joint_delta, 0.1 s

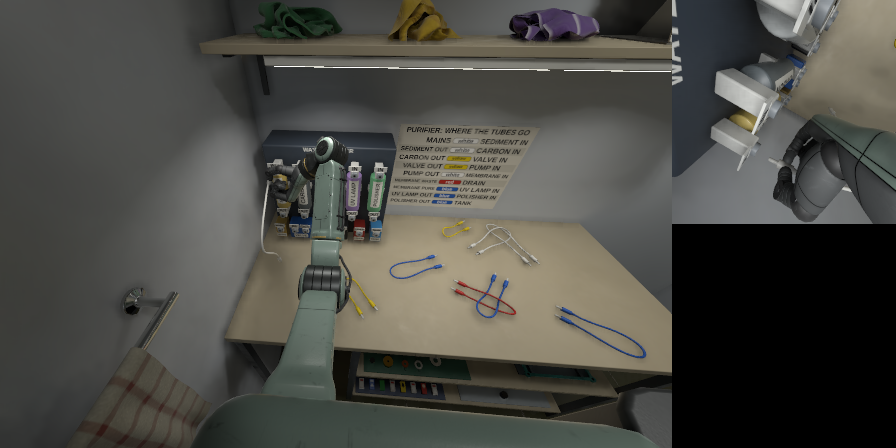R joints 89 57 71 53 -105 126, 309 -714 347, 99 -17 -3, -3 0 -100, 0, tips 22 47 127, 24 72 130, 8 54 76, -14 52 68. Torso joints 572. Base. Head -86 43. Camera 36 -83 758, 5 -73 -68, -100 -7 0

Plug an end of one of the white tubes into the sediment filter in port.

R500501499500500501500t506526482i506475484m500500500r500500500 B500500500 E500500
